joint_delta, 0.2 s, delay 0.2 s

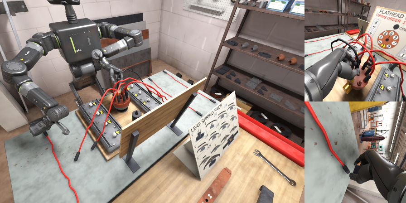R joints 87 41 -115 63 72 -108 93, 438 -462 48, -64 -6 -77, 9 -100 0, 17, tips 15 24 124, 15 69 125, 6 43 74, -10 40 66, -21 39 60. L joints 95 15 -102 112 35 -103 171, 515 8 209, 66 -35 -67, -50 -86 -4, 2, tips 15 -35 123, 16 -59 124, 6 -45 63, -10 -43 56, -22 -42 51. Torso joints 323. Base. Camera 1198 -338 764, -53 50 -68, 66 75 5

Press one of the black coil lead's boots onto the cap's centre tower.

R500500500499500500500499t500499500i500500500m500500500r500500499l500500499 L496485507436522531447498t503469486i506530484m500500500r500500500l501501501 B500500500
